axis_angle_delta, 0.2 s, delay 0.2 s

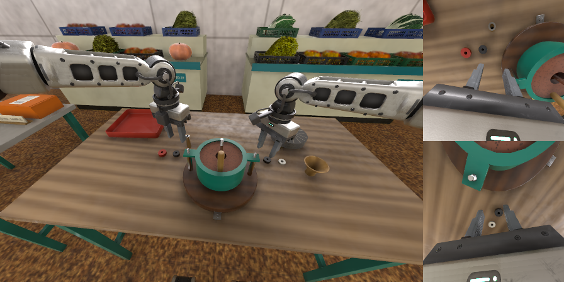R 480 -161 100, -3 4 -100, 82 57 0, 43. L 492 148 132, 4 -2 -100, -41 -91 0, 43. Base. Head 3 41. Camera 124 5 439, 75 5 -66, 6 -100 0

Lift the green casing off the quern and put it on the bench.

right position: -1.4 1.4 2.0; rotation: 0.13 0.10 -0.99 10.1
left position: -1.4 -1.3 1.4; rotation: -0.05 -0.06 -1.00 16.9
base: 0.0 0.0 0.0
